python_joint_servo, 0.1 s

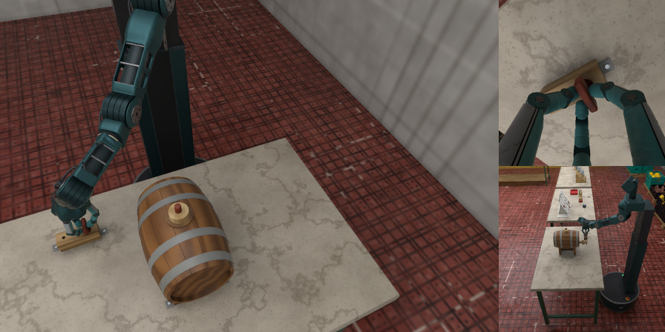R joints 38 48 39 -39 -100 -72, 441 -377 70, 0 -4 -100, 85 52 -2, 14, tips 0 -12 153, 18 10 153, -12 7 152. Torso joints 676. Base. Camera 1112 -175 1015, -57 30 -76, 40 92 6
arm.servo_j([0.666, 0.834, 0.689, -0.689, -1.740, -1.252])
arm.gripper.move(0.014)
arm.move_thumb(0.000, -0.012, 0.153)
arm.move_index(0.018, 0.010, 0.153)
arm.move_middle(-0.012, 0.007, 0.152)
torso.move(0.676)
base.move(0.000, 0.000, 0.000)

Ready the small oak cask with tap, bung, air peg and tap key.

arm.gripper.move(0.000)
arm.move_thumb(0.000, -0.001, 0.146)
arm.move_index(0.001, 0.000, 0.144)
arm.move_middle(0.004, -0.002, 0.143)
